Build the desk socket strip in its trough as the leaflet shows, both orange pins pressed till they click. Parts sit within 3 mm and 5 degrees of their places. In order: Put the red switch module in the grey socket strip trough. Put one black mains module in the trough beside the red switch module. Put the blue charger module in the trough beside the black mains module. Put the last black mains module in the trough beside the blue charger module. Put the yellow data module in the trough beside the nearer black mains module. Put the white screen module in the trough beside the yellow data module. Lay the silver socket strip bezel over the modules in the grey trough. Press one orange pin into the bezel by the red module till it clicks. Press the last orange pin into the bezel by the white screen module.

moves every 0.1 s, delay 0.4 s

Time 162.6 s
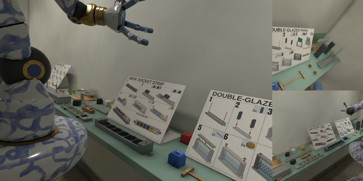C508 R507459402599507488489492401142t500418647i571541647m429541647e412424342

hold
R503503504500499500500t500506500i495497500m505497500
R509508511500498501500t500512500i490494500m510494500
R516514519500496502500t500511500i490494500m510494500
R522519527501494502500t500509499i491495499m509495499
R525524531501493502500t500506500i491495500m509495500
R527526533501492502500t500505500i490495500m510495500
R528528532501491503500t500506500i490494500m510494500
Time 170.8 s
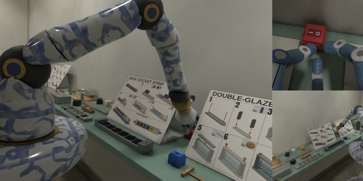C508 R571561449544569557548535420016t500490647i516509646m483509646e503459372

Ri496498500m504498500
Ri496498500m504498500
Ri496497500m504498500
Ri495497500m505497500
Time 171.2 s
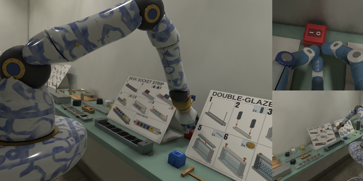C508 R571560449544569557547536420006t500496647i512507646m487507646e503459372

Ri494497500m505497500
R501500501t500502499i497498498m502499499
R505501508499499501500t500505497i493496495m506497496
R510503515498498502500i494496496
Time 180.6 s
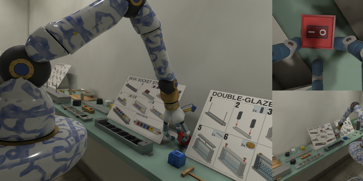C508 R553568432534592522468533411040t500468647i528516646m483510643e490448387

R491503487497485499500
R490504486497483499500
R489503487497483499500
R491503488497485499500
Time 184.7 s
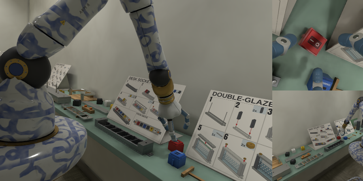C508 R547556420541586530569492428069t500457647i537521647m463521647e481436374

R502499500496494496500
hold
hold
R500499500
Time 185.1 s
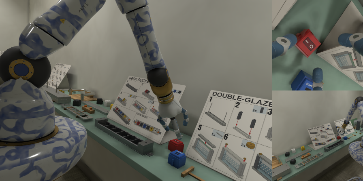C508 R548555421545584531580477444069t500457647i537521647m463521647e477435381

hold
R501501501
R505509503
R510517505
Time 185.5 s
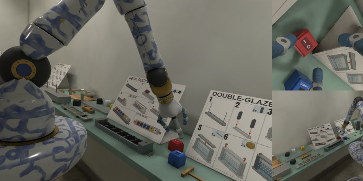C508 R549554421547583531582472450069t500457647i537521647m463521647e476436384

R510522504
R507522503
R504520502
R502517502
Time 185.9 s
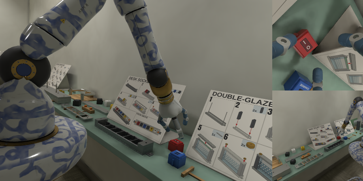C508 R550556422547583530582472450069t500457647i537521647m463521647e477437385

R501510501
hold
hold
Rt500503500i497499500m502499500
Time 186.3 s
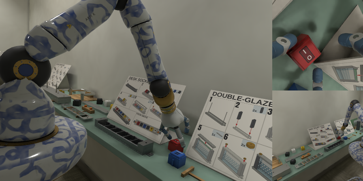C508 R553565423547583530582473450069t500457647i537521647m463521647e483443391

Rt500509500i492496500m507496500
Rt500502500i498499500m502499500
Rt500505499i493496499m507496499
Rt500504500i496498500m503498500
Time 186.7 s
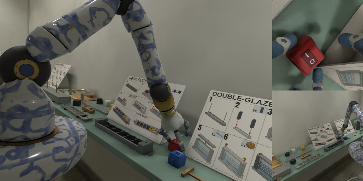C508 R553568424547583530582472450069t500457647i537521647m463521647e484445393

Rt500505500i495497500m504498500
Rt500501500i499499500m501500500
Rt500504499i495497498m506497499
Rt500507498i491495497m510494497
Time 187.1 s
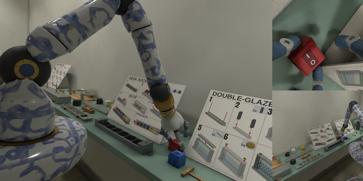C508 R553568424547583530582472450056t500463646i531518647m469518646e483445394

Rt500509497i490494496m511493496
hold
Rt500510498i495497499m508490497
R500498500t500509498
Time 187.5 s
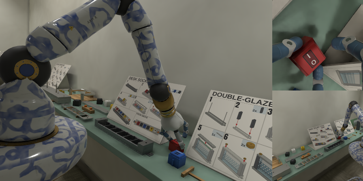C508 R553568424547583530582472449048t500467646i526515646m472517646e483445393

R500489500m507489497
R498478500500501500500
R488468501500504500500
R477464503500508500500m507488497
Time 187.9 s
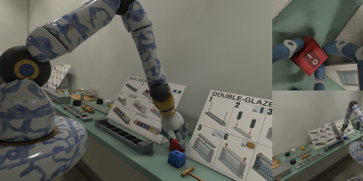C508 R553568424547583530582472450039t500468646i517510643m475519646e483445394

R464471506499513500500
R455480508499516500500
R453487512500518500500
R455490514500520500500
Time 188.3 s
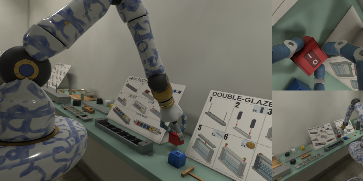C508 R550557424548583529580472446038t500468646i516509643m475518646e479439390

R458494518499521500500
R460496521499520500500m507487496
R462498522500520500500e445515527
R463498523500520499500e450517522
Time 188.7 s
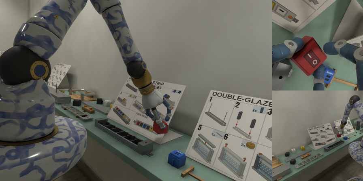C508 R532549427553583517565473429039t500468646i516509643m474518646e455432399

R465500524499519499500
R465501525499519500500
R466502525499519500500
R467502525500520500500
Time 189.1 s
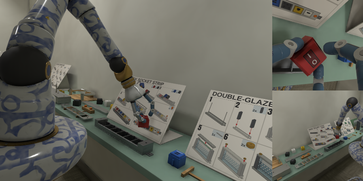C508 R514548434555583501542473413039t500468646i516509643m473517646e430436411

R467502525500519500500
R466502526500519500500
R467503525500519500500
R467503525500519501500
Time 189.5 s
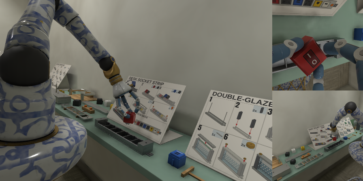C508 R499548444554583485516472405039t500468647i516509643m473517646e413444418

R469502524500518501500e486530515
R471502523500517500500e483536516
R476502519500514500500e487532514
R485502513500510501500e493523510
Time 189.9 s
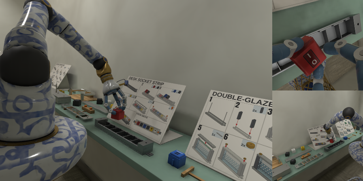C508 R484549453548583471489473404039t500468647i516509643m473517646e404454423

R493501506500505501500e497514506
hold
hold
hold
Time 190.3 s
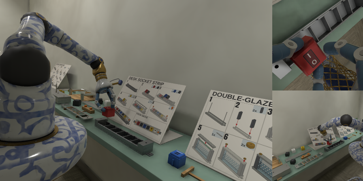C508 R472550461540583461468473409039t500468647i516509643m473517646e397466429

hold
hold
R499505501502500500500
R497510502503500499500e493507500
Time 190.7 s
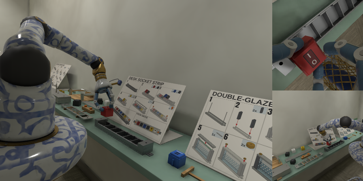C508 R471551462539583460466472410039t500468647i516509643m473517646e396470430

R497512501503500499500e490512501
R498512501e492513502
R499513501501500500500
R500514501
R500512500m507487496
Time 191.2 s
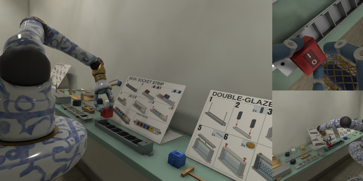C508 R471553463539584461466474410039t500468647i516509643m473517646e395471430

R499510500
R499507500
R500506500
R500507500
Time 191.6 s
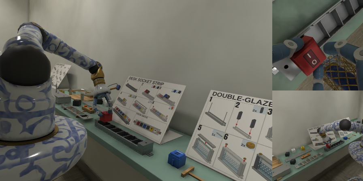C508 R470558463539584463465476409039t500468647i516509643m473517646e394476431

R500509500
R501511500
R501510500
R500506500
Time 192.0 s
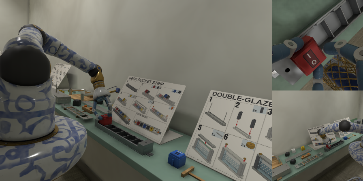C508 R470562463539584463465476409039t500468647i516509643m473517646e394478432

hold
hold
R501500500
hold
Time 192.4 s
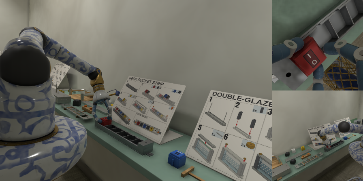C508 R470566463539584463465476409039t500468646i516509643m473517646e394480433

hold
Rt500504499m504494499
Rt500499500m501500500
Ri501501500m499500500
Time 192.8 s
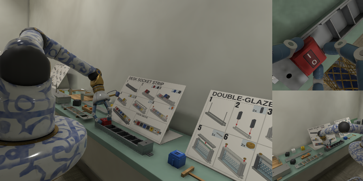C508 R470567463539584463465476409039t500468646i516509643m473517646e394480433

Rt500499500i502501500m498500500
R500500500t500498500i503502500m498500500
Rt500497500m498501500
Rt500492500i513508502m492503500
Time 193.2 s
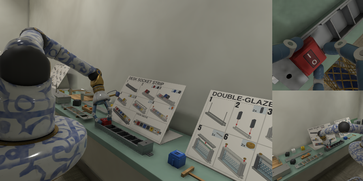C508 R470567463539584463465476409040t500467647i516509643m473518647e394480433

Ri515509503m492503500
Ri514508503m494502500
Rm498500500
Ri504503501
hold
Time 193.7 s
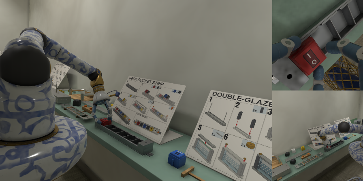C508 R470567463539584463465476409050t500463647i521512644m469520647e394480433

R500496500i502501500
R500488500
R500480500i501500500
R500474500
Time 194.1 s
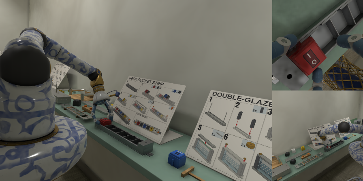C508 R470567463539584463465476409067t500458647i535520647m463521647e394480433

R500474500
R500478500
R500487499
R500494500
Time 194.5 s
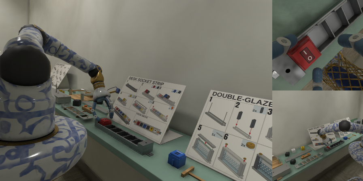C508 R470561463539584463465476409068t500458647i536521647m463521647e394478432

hold
hold
hold
B500501500
